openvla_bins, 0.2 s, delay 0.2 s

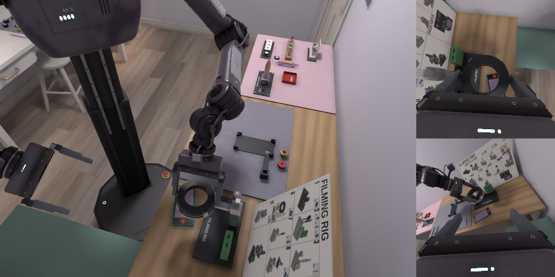R -304 107 615, 85 40 34, -31 91 -28, 110. L -33 157 736, -13 93 34, -97 -19 17, 110. Base. Camera 833, 3 -66 -75

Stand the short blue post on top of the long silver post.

128 128 128 128 128 128 255 130 108 122 129 128 128 255 128 128 128
